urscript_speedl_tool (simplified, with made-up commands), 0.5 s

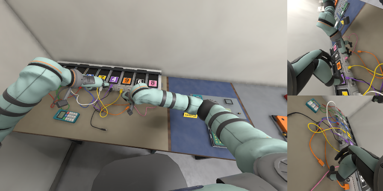R -73 512 312, 6 100 8, -76 0 65, 12, tips 14 22 91, 15 56 92, 5 36 62. L -189 366 297, -13 91 40, -95 0 -31, 14, tips 14 -21 91, 15 -58 92, 5 -37 62. Base. Head -9 46. Camera 1331, 2 82 58, 100 -2 0

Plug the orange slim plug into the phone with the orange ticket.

right: speedl(in_tool([0.003, 0.000, 0.028, 0.00, 0.00, 0.00]), a=5)
right: rq_move(217)
right: set_thumb([0.000, 0.000, 0.000])
right: set_index([0.000, 0.000, 0.000])
right: set_middle([0.000, 0.000, 0.000])
left: speedl(in_tool([0.000, 0.000, 0.000, 0.00, 0.00, 0.00]), a=5)
left: rq_move(213)
left: set_thumb([0.000, 0.000, 0.000])
left: set_index([0.000, 0.000, 0.000])
left: set_middle([0.000, 0.000, 0.000])
set_base([0.000, 0.000, 0.000])
set_head([0.00, 0.00])
